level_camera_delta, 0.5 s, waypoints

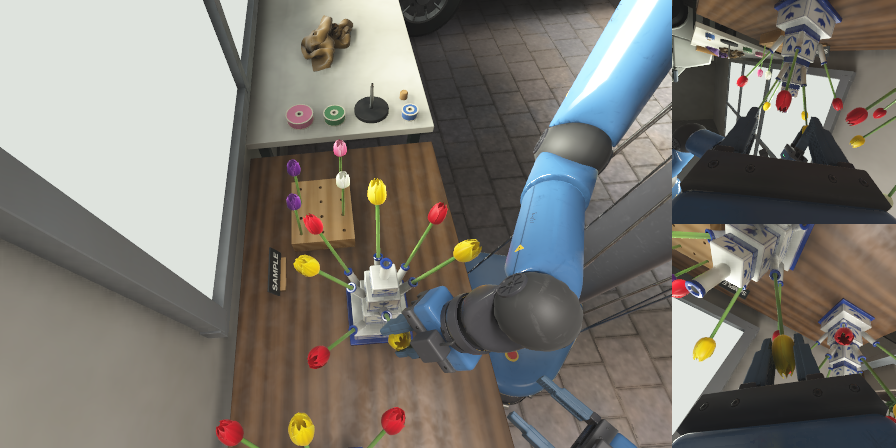R 59 534 94, -52 85 4, 55 37 -75, 29. L 272 624 9, -64 15 75, -76 4 -65, 67. Base. Camera 1618, -6 87 48, 100 7 0

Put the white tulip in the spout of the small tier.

R500498500500500500525 L500500501500500500500 B500501500
